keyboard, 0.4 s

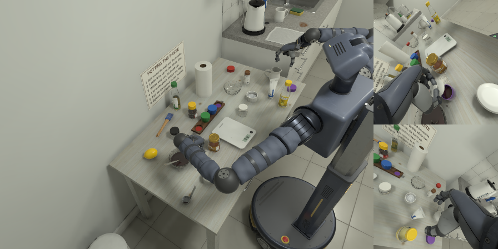R 500 897 1284, 0 100 0, -70 0 71, 70, tips 15 4 125, 24 89 126, 6 89 125, -10 40 66, -21 39 60. L -17 1105 823, 1 100 1, -57 1 -82, 3, tips 17 -34 106, 18 -58 108, 7 -45 64, -10 -42 58, -21 -42 52. Base. Camera 1957, -5 73 68, 100 7 0

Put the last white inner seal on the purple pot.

L> a1 f3 x3
